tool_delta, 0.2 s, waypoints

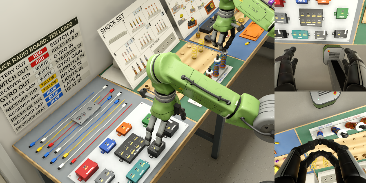R 298 782 1074, 0 100 0, -79 0 -61, 1, tips 18 -9 146, 18 8 146, -18 6 145, -18 -3 145. L 28 758 616, 0 100 0, 61 0 79, 126, tips 18 74 147, 18 -74 147, -18 -74 147, -18 74 147. Base. Camera 910, -6 69 72, 100 8 0

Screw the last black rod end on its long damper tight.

R503491500500500561499t501521488i500470482m500471482r500528482 L500500500 B500500500
